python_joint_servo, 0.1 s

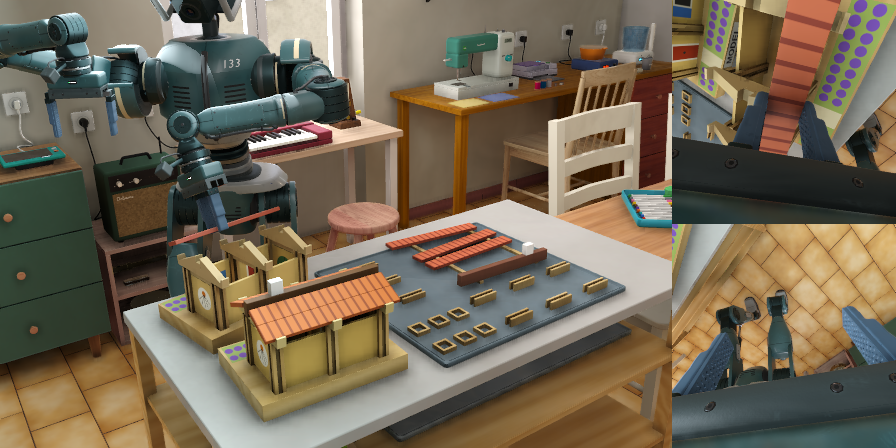R joints 129 57 -103 120 -62 98 -118, 350 -225 355, 0 0 -100, 0 -100 0, 110. L joints 91 16 -95 92 -110 98 29, 504 68 189, 29 28 -91, -66 -63 -41, 32. Torso joints 405. Base. Camera 1804 352 718, -93 -3 -38, -2 100 -4
right.servo_j([2.258, 0.994, -1.794, 2.086, -1.074, 1.703, -2.059])
right.gripper.move(0.110)
left.servo_j([1.584, 0.278, -1.651, 1.611, -1.923, 1.707, 0.513])
left.gripper.move(0.032)
torso.move(0.405)
base.move(0.000, 0.000, 0.000)

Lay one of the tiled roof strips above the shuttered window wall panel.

left.servo_j([1.578, 0.277, -1.655, 1.610, -1.928, 1.702, 0.513])
left.gripper.move(0.000)
